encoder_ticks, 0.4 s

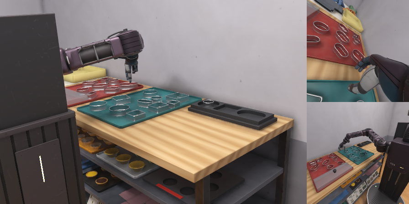R joints 71 130 -83 96 102 -44 -1, 192 -633 89, 0 -1 -100, 83 -55 1, 43, tips 13 12 105, 20 67 105, 5 68 105, -8 34 56, -18 33 50. Torso joints 530. Base. Camera -1025 314 428, 71 -64 -29, -68 -73 -5
2850,3522,1106,3136,3205,1553,2039,43,13,12,105,20,67,105,5,68,105,-8,34,56,-18,33,50,530,0,0,2048

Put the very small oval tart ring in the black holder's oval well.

2911,3479,1115,3159,3284,1489,1842,43,13,12,105,20,66,105,5,67,105,-8,34,56,-18,33,50,530,0,0,2048
